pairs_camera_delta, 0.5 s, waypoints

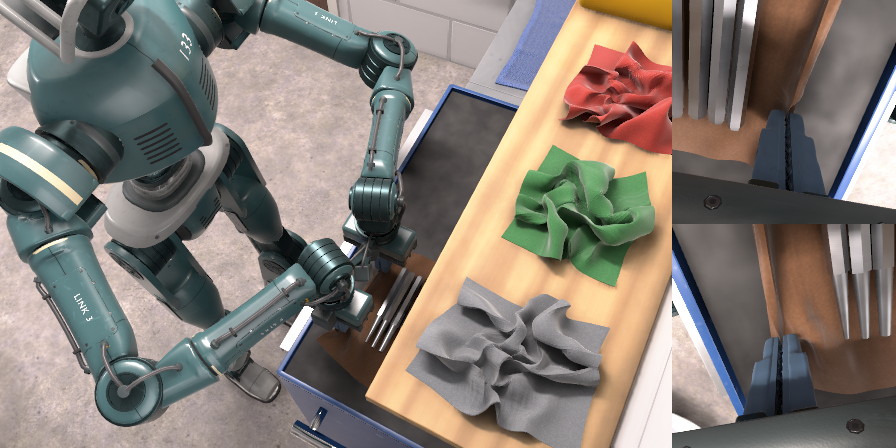R 9 163 1071, 11 51 86, 86 38 -34, 2. L 82 68 1120, 13 50 86, -86 -38 35, 2. Base. Camera 1417, -12 -50 -86

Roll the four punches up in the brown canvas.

R: position x=+15 y=+0 z=-17 rotation rx=+0.1 ry=+0.2 rz=-0.2 grip=-2 | L: position x=+9 y=-2 z=-16 rotation rx=+0.3 ry=-0.2 rz=+0.3 grip=-2 | base forward=+0 left=+0 turn_left=+0.0
